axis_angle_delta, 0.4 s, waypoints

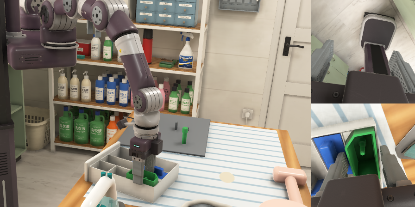R 151 -681 65, 0 -1 -100, -84 -54 0, 56. L 347 223 322, 0 0 -100, 0 -100 0, 94. Base. Camera -325 -1513 601, 49 81 -32, 87 -50 6

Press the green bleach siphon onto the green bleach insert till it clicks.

right position: 0.4 0.2 5.5; rotation: 0.50 -0.24 0.83 0.6
left position: 0.0 0.0 0.0; rotation: -0.87 -0.49 -0.02 0.1
base: 0.0 0.0 0.0
